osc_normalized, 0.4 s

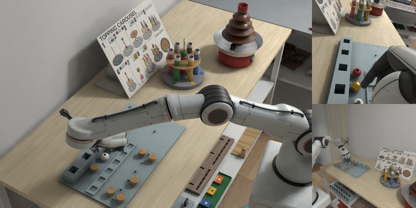R 734 183 87, 30 -18 -94, -46 -89 2, 20, tips 21 37 177, 21 96 178, 9 61 105, -14 57 94, -31 56 85. Base. Camera 114 1178 1290, 29 -70 -66, -92 -39 0

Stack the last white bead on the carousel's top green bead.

[0.002, 0.061, -0.057, -0.009, -0.013, -0.026, 0.70, 0.000, 0.000, 0.000, 0.000, 0.000, 0.000, 0.000, 0.000, 0.000, 0.000, 0.000, 0.000, 0.000, 0.000, 0.000, 0.000, 0.000, 0.000]
